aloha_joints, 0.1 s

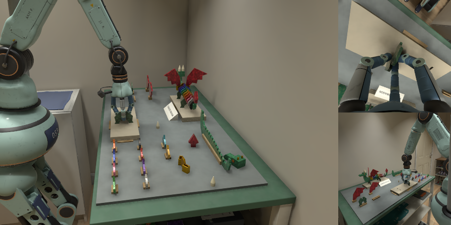R joints -2 23 128 -7 23 -87, 377 3 62, 3 -4 -100, -9 99 -5, 9, tips 0 -16 147, 8 6 146, -9 6 145. Torso joints 310. Base. Camera 449 -1036 514, 11 91 -39, 99 -11 1
[-0.036, 0.393, 2.240, -0.125, 0.397, -1.512, 0.06, 0.000, -0.016, 0.147, 0.008, 0.006, 0.146, -0.009, 0.006, 0.145, 0.310, 0.000, 0.000, 0.000]

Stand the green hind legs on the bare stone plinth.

[-0.036, 0.393, 2.240, -0.123, 0.396, -1.514, 0.19, 0.000, -0.022, 0.146, 0.018, 0.010, 0.146, -0.017, 0.010, 0.146, 0.310, 0.000, 0.000, 0.000]
